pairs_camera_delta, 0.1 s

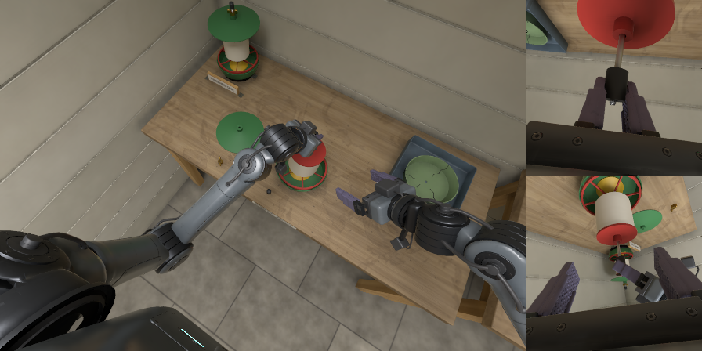R 237 24 594, -32 -33 89, -89 43 -16, 94. L 149 -118 702, 54 -23 81, -68 -68 27, 24. Base. Camera 904, 0 -36 -93

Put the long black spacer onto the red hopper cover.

R: position x=+0 y=+0 z=+0 | L: position x=+0 y=+2 z=+5 grip=-24 | base forward=+0 left=+0 turn_left=+0.0
